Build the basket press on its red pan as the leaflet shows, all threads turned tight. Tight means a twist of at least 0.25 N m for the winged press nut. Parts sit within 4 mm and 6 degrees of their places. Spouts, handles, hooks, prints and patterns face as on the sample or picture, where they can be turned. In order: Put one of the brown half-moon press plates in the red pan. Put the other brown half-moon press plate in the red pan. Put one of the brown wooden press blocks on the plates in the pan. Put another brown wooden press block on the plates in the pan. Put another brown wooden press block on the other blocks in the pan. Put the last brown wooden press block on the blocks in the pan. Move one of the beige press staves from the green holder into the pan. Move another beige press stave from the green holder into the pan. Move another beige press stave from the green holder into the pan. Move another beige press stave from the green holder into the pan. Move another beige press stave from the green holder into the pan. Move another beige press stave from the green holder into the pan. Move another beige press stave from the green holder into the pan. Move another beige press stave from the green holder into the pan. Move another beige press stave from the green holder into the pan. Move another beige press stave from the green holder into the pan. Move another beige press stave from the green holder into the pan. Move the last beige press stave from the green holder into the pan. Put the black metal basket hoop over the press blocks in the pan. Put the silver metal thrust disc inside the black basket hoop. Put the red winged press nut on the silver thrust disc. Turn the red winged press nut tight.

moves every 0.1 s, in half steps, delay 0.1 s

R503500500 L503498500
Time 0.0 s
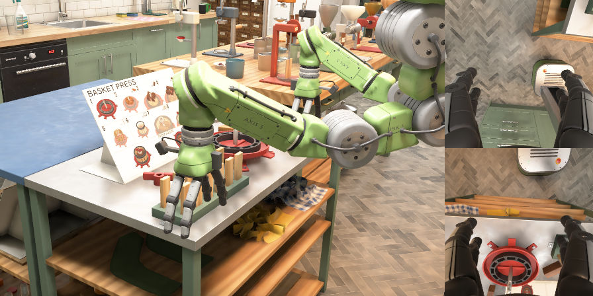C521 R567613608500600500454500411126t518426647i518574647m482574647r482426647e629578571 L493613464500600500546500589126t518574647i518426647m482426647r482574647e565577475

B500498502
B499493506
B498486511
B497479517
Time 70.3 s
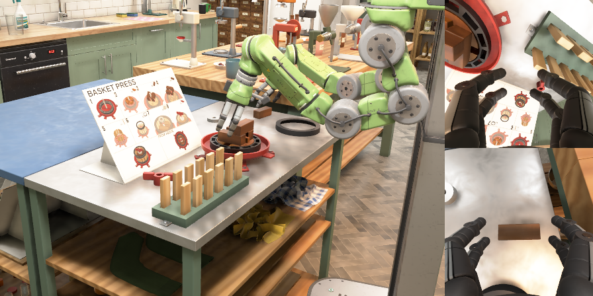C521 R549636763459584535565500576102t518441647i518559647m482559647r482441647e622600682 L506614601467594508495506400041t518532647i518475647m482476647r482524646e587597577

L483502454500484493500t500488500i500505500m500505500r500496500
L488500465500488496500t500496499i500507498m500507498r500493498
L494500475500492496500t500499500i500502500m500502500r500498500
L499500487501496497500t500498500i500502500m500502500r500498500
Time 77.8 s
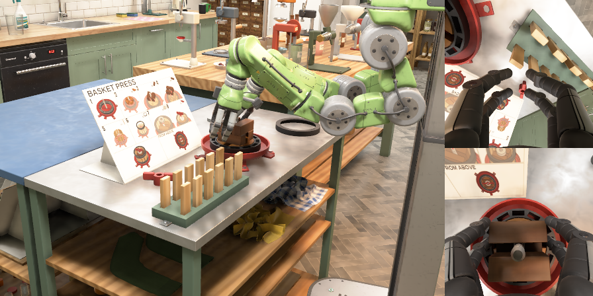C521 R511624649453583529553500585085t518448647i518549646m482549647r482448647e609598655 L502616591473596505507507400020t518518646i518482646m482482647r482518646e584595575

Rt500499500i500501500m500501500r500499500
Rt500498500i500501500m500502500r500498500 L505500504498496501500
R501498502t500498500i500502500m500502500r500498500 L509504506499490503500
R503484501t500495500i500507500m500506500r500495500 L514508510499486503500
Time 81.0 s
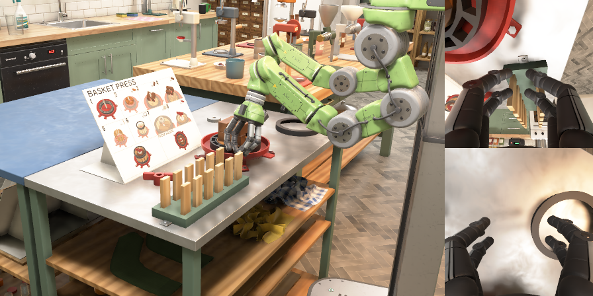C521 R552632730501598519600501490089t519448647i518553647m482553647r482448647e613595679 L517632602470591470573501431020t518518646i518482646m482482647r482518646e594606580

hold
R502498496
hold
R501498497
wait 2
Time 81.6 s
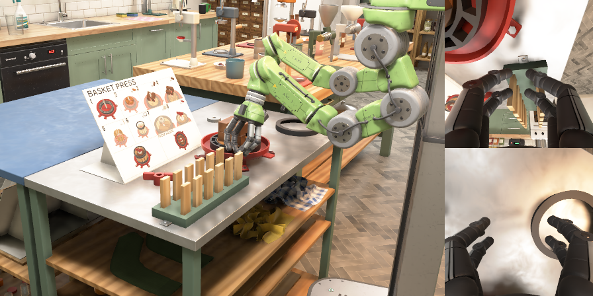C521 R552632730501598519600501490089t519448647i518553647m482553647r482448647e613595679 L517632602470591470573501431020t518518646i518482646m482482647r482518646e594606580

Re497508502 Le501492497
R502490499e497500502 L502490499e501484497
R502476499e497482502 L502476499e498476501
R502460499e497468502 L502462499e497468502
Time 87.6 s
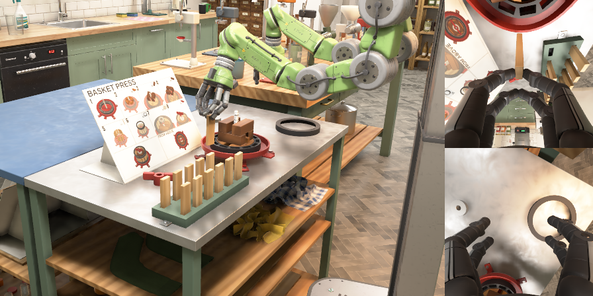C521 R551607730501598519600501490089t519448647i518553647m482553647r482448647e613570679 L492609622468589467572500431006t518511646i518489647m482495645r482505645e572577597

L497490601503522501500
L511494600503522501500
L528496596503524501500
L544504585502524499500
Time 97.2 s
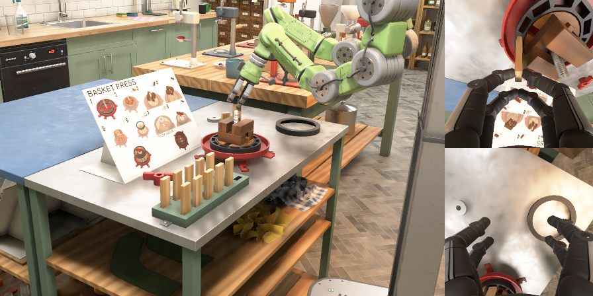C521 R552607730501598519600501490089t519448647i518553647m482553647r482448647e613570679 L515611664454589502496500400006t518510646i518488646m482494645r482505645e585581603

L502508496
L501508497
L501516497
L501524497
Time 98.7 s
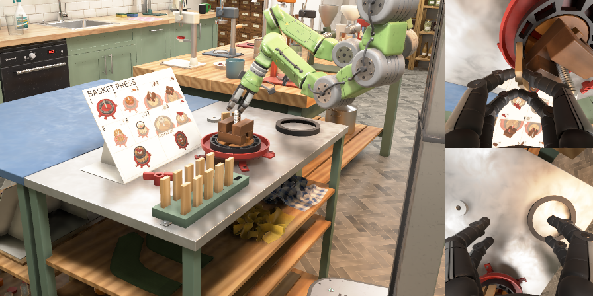C521 R552607730501598519600501490089t519448647i518553647m482553647r482448647e613570679 L515619664452588502496501400007t518511646i518488646m482494645r482505646e586585601

L501482497500498500500t500502500i500498500m500499500r500502500
L500462493t500502500i500498500m500498500
L495448477500492500500t500505500i500495500m500493500r500507500
L489446457500482500500m500491500r500510500
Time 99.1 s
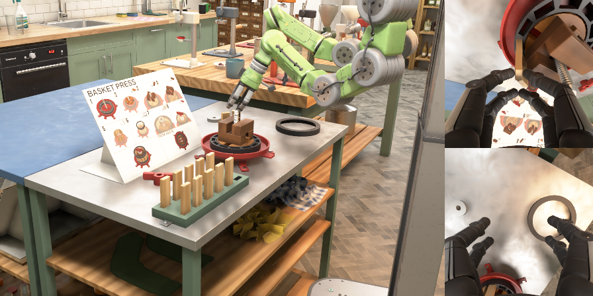C521 R551607730501598519600501490089t519448647i518553647m482553647r482448647e613570679 L515614663452588502498501400013t518514647i518485647m482491646r482508646e586583602

L483452432500474500500i500498500
L479464414499468498500
L476480402499464498500m500498501
L476494399499462498500
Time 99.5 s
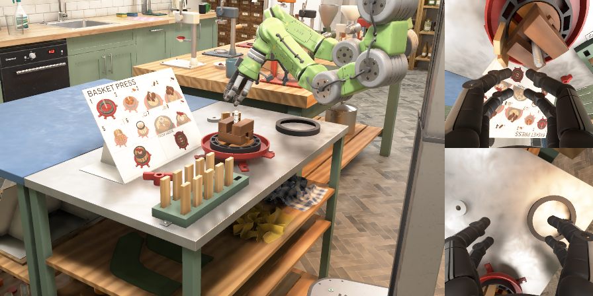C521 R552607730501598519600501490089t519448647i518553647m482553647r482448647e613570679 L510605648454588492517501402020t518518647i518482647m482483646r482517646e584581597

L477506396499462498500r500501500
L477512396500464500500m500499500
L478516398500464500500
L478516401497464499500
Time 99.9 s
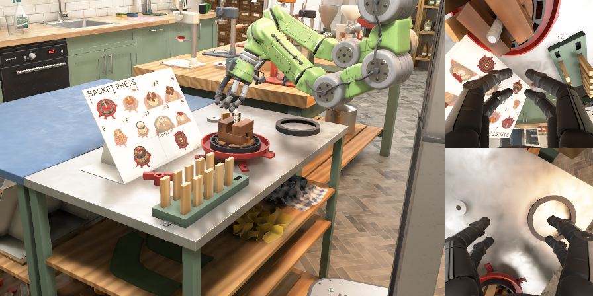C521 R551607730501598519600501490089t519448647i518553647m482553647r482448647e613570679 L505606626458589481543501410020t518518647i518482647m482482647r482518646e584583590

L478518401497466499500
L478520401500466500500
L476522399500466500500
L478526401499466498500
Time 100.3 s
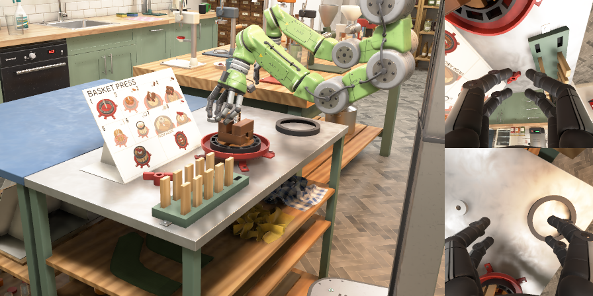C521 R552607730501598519600501490089t519448647i518553647m482553647r482448647e613570679 L501610607464589472562501422020t518518647i518482647m482482647r482518646e583584586

L479530402500466500500
L480532408500468500500
L485536427498474501500
L490540447498482501500
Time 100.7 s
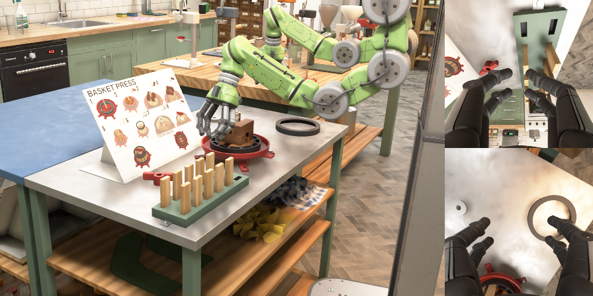C521 R551607729501598519600501490089t519448647i518553647m482553647r482448647e613570679 L496617584474589464581500442020t518518647i518482647m482482647r482518646e580587581

L496536472
L501530490500496500500t500497500i500503500m500503500r500498500
L502522499t500495500i500505500m500505500r500496500
L502512499t500495500i500505500m500505500r500496500
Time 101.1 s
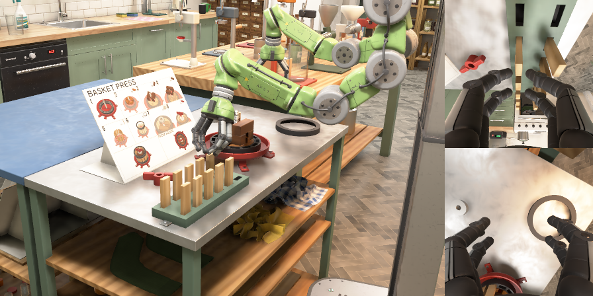C521 R551607729501598519600501490089t519448647i518553647m482553647r482448647e613570679 L495625579476589462585500447019t518517647i518483647m482482647r482518646e581589580

Lt500495500i500505500m500505500r500496500
Lt500495500i500505500m500505500r500496500
Lt500500499i500501500m500505500r500496500
Lt500501499i500500499m500505499r500496500
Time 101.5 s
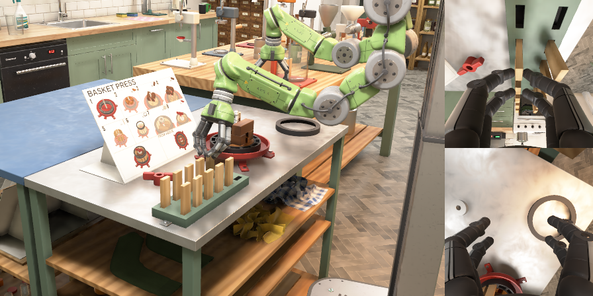C521 R552607729501598519600501490089t519448647i518553647m482553647r482448647e613570679 L495626579476589461585500447009t518512647i518487648m482489647r482512646e581589580

Lm500506500r500495500
Lm500505500
Lr500495500
Lt500497499i500505498m500504498r500496498
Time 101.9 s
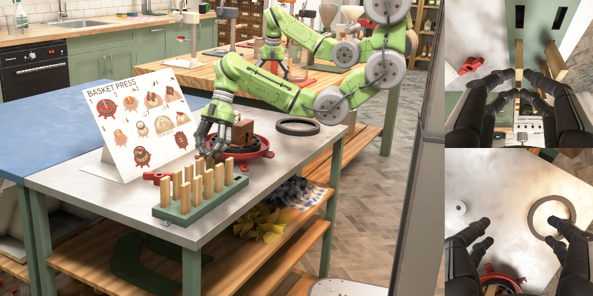C521 R551607729501598519600501490089t519448647i518553647m482553647r482448647e613570679 L495626579476589461585500447011t518513646i518486647m482494647r482508647e581589579

Lt500491497i500514495m500513493r500487494
Lt500485493i500523490m500522487r500479488
L503500501t500483492i500524488m500524486r500477487
hold
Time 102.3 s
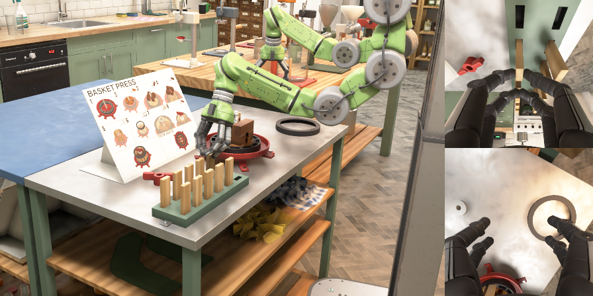C521 R551607729501598519600501490089t519448647i518553647m482553647r482448647e613570679 L495626579476589461585500447007t518512646i518489646m482496646r482506646e581589580

L503498501i500522489
hold
hold
hold
L502486499
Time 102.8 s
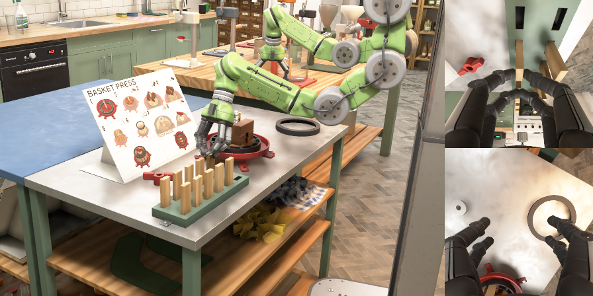C521 R551607729501598519600501490089t519448647i518553647m482553647r482448647e613570679 L495626579476589461585500447006t518511646i518489646m482496646r482506646e581589580

L502472499
L503464501500502500500
L506460506500504500500
L518460522500510500500
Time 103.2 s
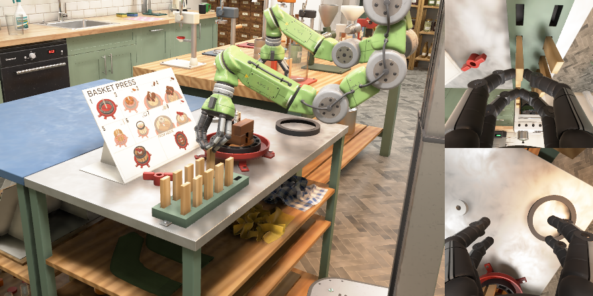C521 R551607729501598519600501490089t519448647i518553647m482553647r482448647e613570679 L495619580475589462584500446006t518511646i518489646m482496646r482506646e580587580

L533464541500520500500
L543470558500528500500
L553476568502534499500
L557482575502536499500
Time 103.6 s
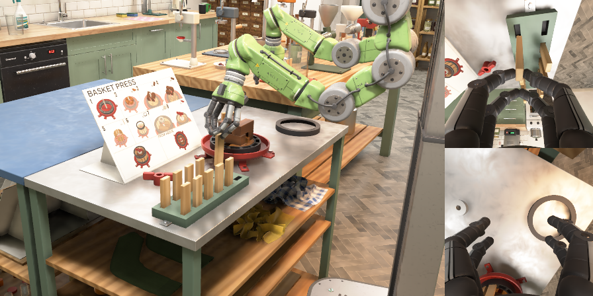C521 R552607729501598519600501490089t519448647i518553647m482553647r482448647e613570679 L503613592468589468572500431006t518511646i518489646m482496646r482506646e587587580

L555486576502538499500
L555488576502538499500
L555490576501538497500
L554490575501538497500
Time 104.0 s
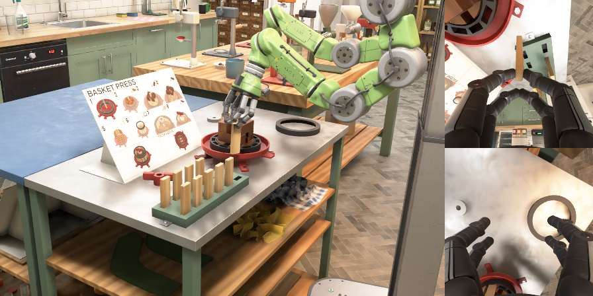C521 R552607730501598519600501490089t519448647i518553647m482553647r482448647e613570679 L515610609461589478550500413006t518511646i518489646m482496646r482506646e595587580

L551492574503538498500
L551494574503536498500
L551492574502536499500
L549492573502538499500
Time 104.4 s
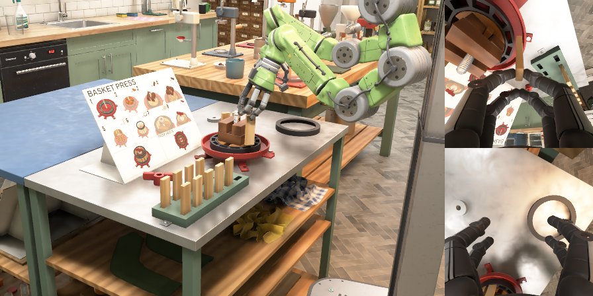C521 R552607730501598519600501490089t519448647i518553647m482553647r482448647e613570679 L526609625457590490524501403006t518511646i518489646m482496646r482506646e598587580

L543494572502538499500
L538494571501538497500e499494513
L532496570501538497500e496494517
L523496566502538499500e493498519
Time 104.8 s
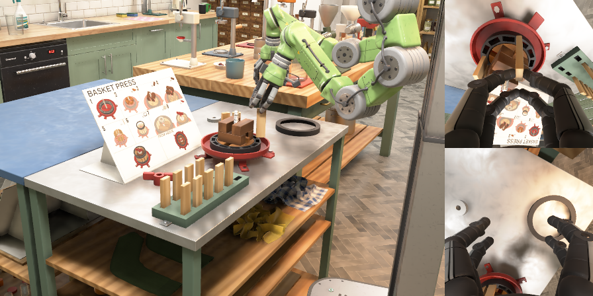C521 R551607730501598519600501491089t519448647i518553647m482553647r482448647e613570679 L534607642457590502496500400006t518511646i518489646m482496646r482506646e598587583

L512500564503538501500e491500520
L494500558501538502500
L481504552501536502500
L463508547501536502500
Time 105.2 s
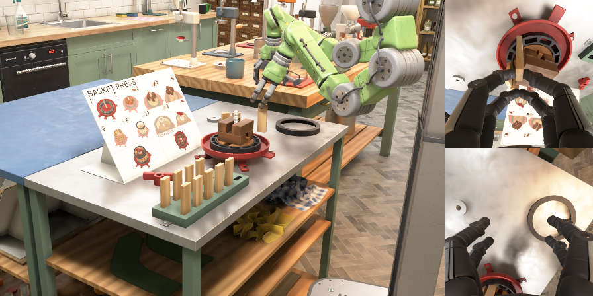C521 R552607730501598519600501490089t519448647i518553647m482553647r482448647e613570679 L534608654459590512472500404006t518511646i518489646m482496646r482506646e597586587

L453512542502536503500
L454514529502530503500
L464514518502522503500
L480508506502512503500
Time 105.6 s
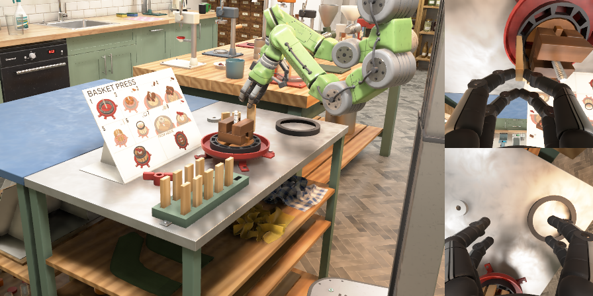C521 R551607730501598519600501490089t519448647i518553647m482553647r482448647e613570679 L524611663462589523449500414006t518511646i518489646m482496646r482506646e591587592

L494500499501504502500
L501498497
hold
hold
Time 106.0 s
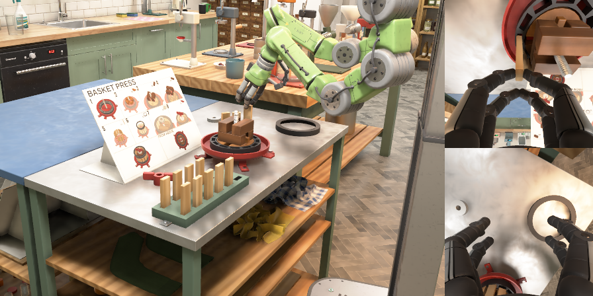C521 R552607730501598519600501490089t519448647i518553647m482553647r482448647e613570679 L523612663461589524447500415006t518511646i518489646m482496646r482506646e590587592

hold
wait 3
L500502496502498503500
L498504497503498508500
L501506497
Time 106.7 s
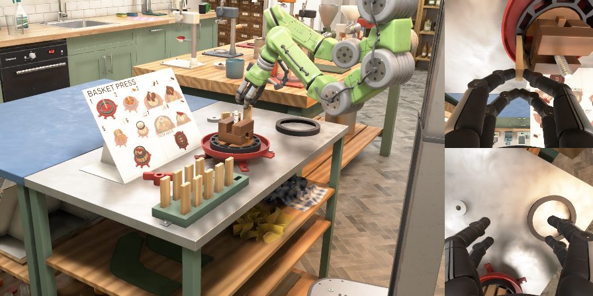C521 R552607730501598519600501490089t519448647i518553647m482553647r482448647e613570679 L523612663460588524448500415006t518511646i518489646m482496646r482506646e591588591

L502506499
L502506499
L502506499
L501514497
